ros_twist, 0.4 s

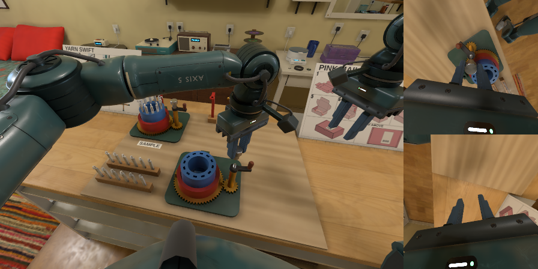R 385 -375 243, -1 -1 -100, 98 17 -1, 34. L 386 -124 193, -1 0 -100, -46 89 1, 26. Base. Head -6 43. Camera 112 -8 510, 73 -7 -68, -10 -100 0

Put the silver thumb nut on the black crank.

right_twist: {linear: {x: 0.000, y: 0.000, z: 0.000}, angular: {x: 0.00, y: 0.00, z: 0.00}}
right_gripper: {position: 0.034}
left_twist: {linear: {x: -0.004, y: -0.001, z: -0.020}, angular: {x: 0.00, y: -0.03, z: 0.00}}
left_gripper: {position: 0.000}
cmd_vel: {linear: {x: 0.000, y: 0.000}, angular: {z: 0.000}}
head: {pan: 0.00, tilt: 0.00}
